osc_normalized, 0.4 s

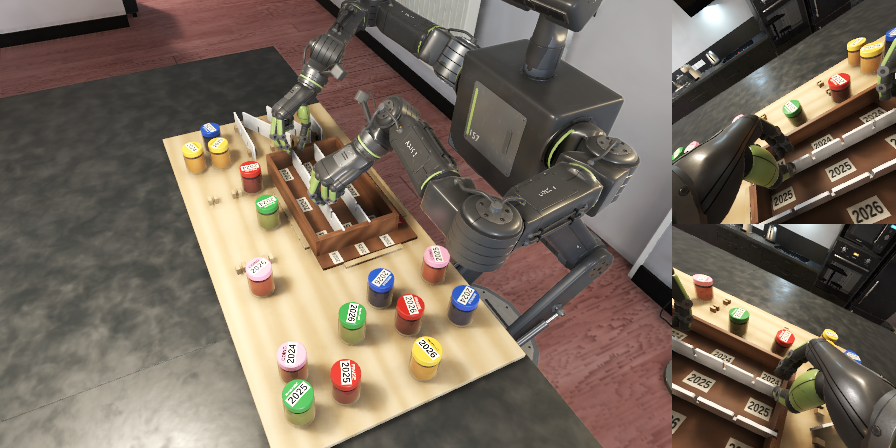R 453 -245 86, 7 29 -95, 100 2 7, 15, tips 15 33 124, 24 62 126, 7 63 126, -10 40 61, -22 40 55. L 450 -50 91, 8 -17 -98, -100 -1 -7, 14, tips 15 -32 124, 24 -61 126, 6 -61 126, -10 -40 61, -22 -40 54. Base. Camera 740 654 759, -29 -65 -70, -92 40 0

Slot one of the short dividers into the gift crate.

[-0.075, -0.296, 0.207, -0.126, -0.045, 0.145, 0.72, 0.000, 0.000, 0.000, 0.000, -0.009, 0.000, 0.000, -0.016, 0.000, 0.001, -0.001, 0.010, 0.000, 0.000, 0.000, -0.103, 0.270, 0.201, 0.041, -0.016, -0.271, 0.00, 0.000, 0.145, 0.000, -0.002, -0.130, -0.002, 0.006, -0.131, 0.000, 0.000, -0.005, 0.018, 0.008, 0.006, 0.028, 0.000, 0.000, 0.000]
